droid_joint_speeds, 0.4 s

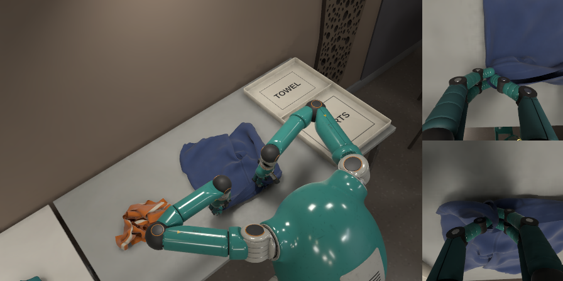R joints 109 47 -72 130 82 -93 16, 374 -40 855, 16 1 -99, -1 100 0, 0, tips 0 -6 142, 12 8 145, -12 8 145. L joints 96 78 -63 143 -97 86 -2, 375 185 852, 16 -2 -99, 0 -100 2, 0, tips 0 3 142, 12 -5 145, -12 -7 145. Torso joints 382. Base. Camera -383 630 2367, 55 -32 -77, -57 -82 -7

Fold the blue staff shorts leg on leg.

[-0.01, -0.04, -0.01, -0.02, 0.00, 0.00, 0.01, 1.00, 0.000, 0.000, 0.000, 0.000, 0.000, 0.000, 0.000, 0.000, 0.000, -0.03, 0.04, 0.00, 0.00, 0.02, -0.03, -0.04, 1.00, 0.000, 0.000, 0.000, 0.000, 0.000, 0.000, 0.000, 0.000, 0.000, 0.000, 0.000, 0.000, 0.000]
